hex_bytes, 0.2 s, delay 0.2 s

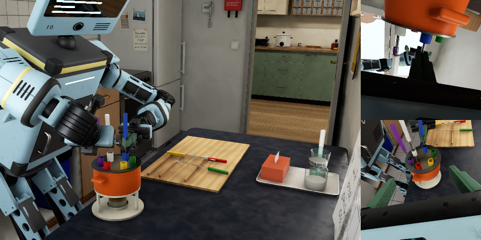R -207 338 955, 6 52 86, 100 0 -7, 110. L -170 408 1177, -19 7 -98, 98 0 -19, 4. Base. Camera 1369, 1 27 96, 100 -2 0

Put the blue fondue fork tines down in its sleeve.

800800800800800800000820803801800800800FFE800800800
